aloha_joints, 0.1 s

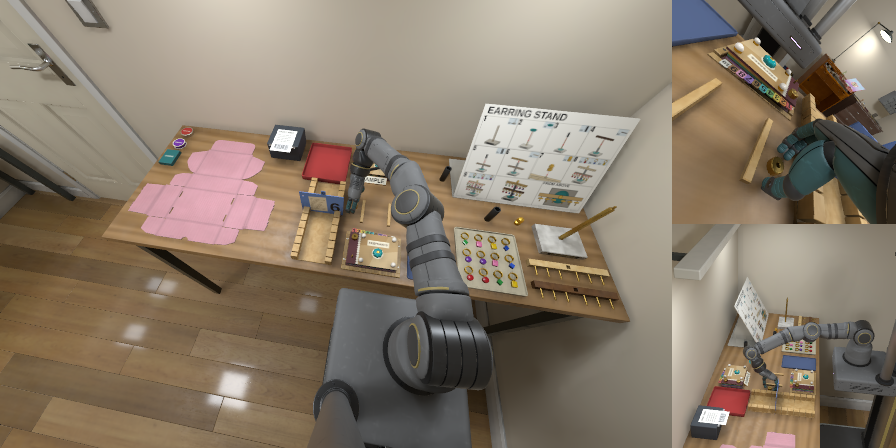R joints -5 85 46 33 -24 100 -138, 491 185 13, 0 0 -100, -97 25 0, 36, tips 13 15 104, 18 64 105, 3 63 105. Torso joints 552. Base. Head 9 60. Camera 6 170 708, 50 8 -86, 16 -99 0
[-0.081, 1.483, 0.802, 0.573, -0.414, 1.747, -2.415, 0.44, 0.013, 0.015, 0.104, 0.018, 0.064, 0.105, 0.003, 0.063, 0.105, 0.552, 0.000, 0.000, 0.000, 0.165, 1.042]

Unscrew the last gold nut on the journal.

[-0.073, 1.458, 0.806, 0.593, -0.408, 1.754, -2.405, 0.44, 0.013, 0.015, 0.104, 0.018, 0.064, 0.105, 0.003, 0.063, 0.105, 0.552, 0.000, 0.000, 0.000, 0.164, 1.042]
